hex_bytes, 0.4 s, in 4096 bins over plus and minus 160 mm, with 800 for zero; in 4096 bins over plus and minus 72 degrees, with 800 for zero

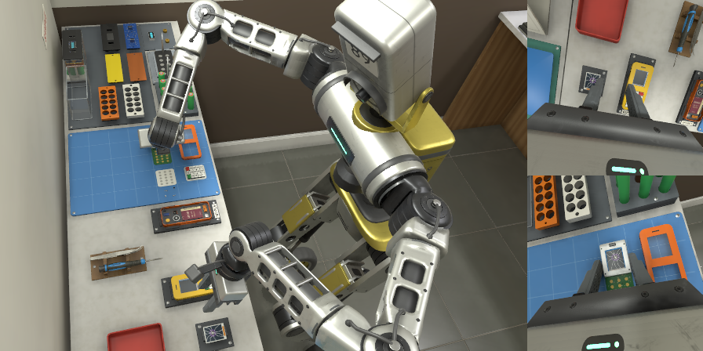R -164 988 869, -17 79 59, 96 0 27, 48. L -2 913 394, -33 94 -9, -27 0 96, 40. Base. Camera 1006, 10 78 61, 99 -12 0

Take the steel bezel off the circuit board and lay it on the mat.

8438017AC80080080099D800800800800800800A2E800800800
